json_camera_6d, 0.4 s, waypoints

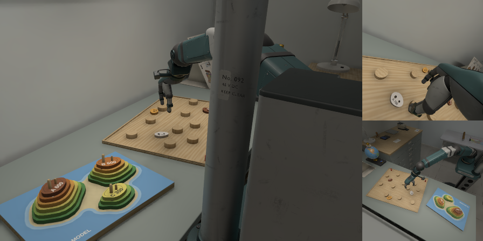R -56 -56 1143, -4 92 39, -37 -38 85, 40, tips 15 9 124, 15 84 125, 6 43 74. Base. Camera 541, 3 -91 -40
{"arm": {"position": [-0.056, -0.056, 1.143], "rotation": [-0.928, 0.116, -0.355, -0.372, -0.378, 0.848], "gripper": 0.040, "thumb": [0.015, 0.009, 0.124], "index": [0.015, 0.084, 0.125], "middle": [0.006, 0.043, 0.074]}, "base": [0.000, 0.000, 0.000]}

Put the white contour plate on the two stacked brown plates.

{"arm": {"position": [-0.066, -0.026, 1.149], "rotation": [-0.928, 0.118, -0.353, -0.371, -0.378, 0.848], "gripper": 0.034, "thumb": [0.015, 0.013, 0.124], "index": [0.016, 0.079, 0.125], "middle": [0.007, 0.043, 0.074]}, "base": [0.000, 0.000, 0.000]}
